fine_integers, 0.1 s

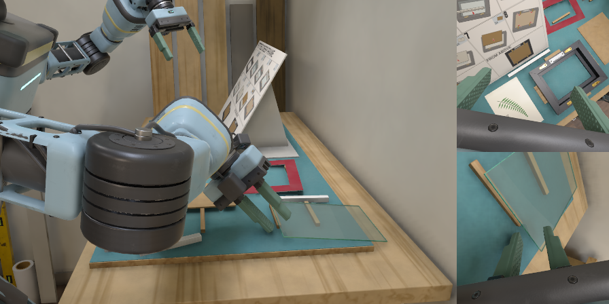R 554 -227 42, 61 -35 -71, 61 -36 70, 30. L 490 307 273, 36 -43 -83, -82 -57 -6, 110. Base. Camera 333 -789 384, 23 91 -34, 97 -25 -2
55356,-22684,4169,20996,12018,4972,2999,49001,30723,27350,24799,-13278,8016,11000,0,0,0

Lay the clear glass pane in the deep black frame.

56070,-22743,4178,20995,12029,4995,2999,49011,30721,27355,24796,-13277,8021,11000,1,-2,1
